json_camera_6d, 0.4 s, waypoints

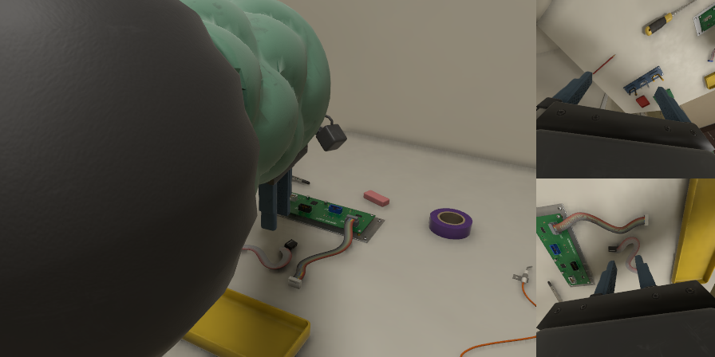R 11 48 709, 1 90 44, -43 40 -81, 33. L -191 -335 946, 0 90 45, 17 44 -88, 110. Camera 431, -1 -90 -45
{"right": {"position": [0.011, 0.048, 0.709], "rotation": [0.902, 0.184, -0.391, -0.432, 0.403, -0.807], "gripper": 0.033}, "left": {"position": [-0.191, -0.335, 0.946], "rotation": [0.985, -0.080, 0.152, 0.172, 0.438, -0.882], "gripper": 0.110}}

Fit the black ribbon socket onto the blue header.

{"right": {"position": [0.013, 0.050, 0.726], "rotation": [0.811, 0.256, -0.525, -0.584, 0.365, -0.725], "gripper": 0.033}, "left": {"position": [-0.191, -0.335, 0.946], "rotation": [0.985, -0.081, 0.152, 0.172, 0.439, -0.882], "gripper": 0.110}}
